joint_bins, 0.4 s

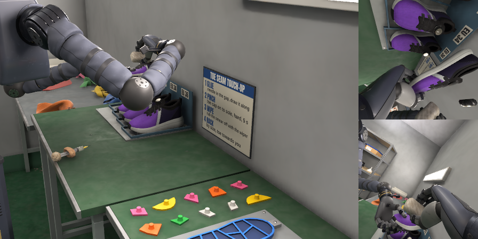R joints 26 55 -23 107 133 -53 -61, 477 -152 1197, 10 74 -67, 23 64 74, 32, tips 16 22 125, 21 69 126, 4 69 126, -12 68 121, -28 64 110. L joints 16 17 -40 111 -127 41 -22, 489 -94 1112, 43 -83 36, -9 36 93, 17, tips 16 -31 123, 21 -64 125, 5 -62 124, -13 -58 121, -28 -62 109. Torso joints 846. Base. Camera -531 -1351 1504, 67 66 -34, 70 -71 0

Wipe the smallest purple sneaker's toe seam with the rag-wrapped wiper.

129 130 124 125 121 129 130 45 128 128 128 128 128 128 128 128 128 128 128 128 128 128 128 128 128 128 128 128 128 128 6 128 128 128 128 128 128 128 128 128 128 128 128 128 128 128 128 128 128 128
